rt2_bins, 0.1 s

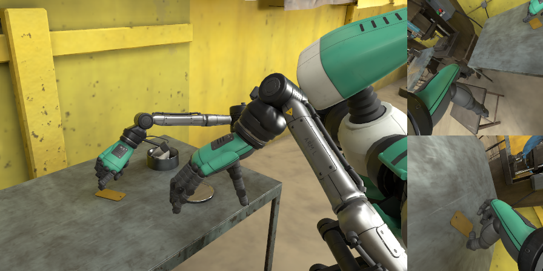R 806 -231 639, 39 -17 -91, 40 92 0, 29, tips 16 16 107, 16 78 107, 6 43 74, -10 41 66, -22 39 59. L 523 180 847, 0 0 -100, -100 0 0, 96, tips 15 12 123, 21 -106 124, 4 -106 125, -13 -107 122, -28 -104 102. Camera 563 713 1185, -4 -93 -37, -100 3 2

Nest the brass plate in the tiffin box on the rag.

0 128 128 124 128 128 128 178 128 128 128 128 128 128 128 128 128 128 128 128 128 128 128 128 128 128 128 128 128 0 128 128 128 128 128 128 128 128 128 128 128 128 128 128 128
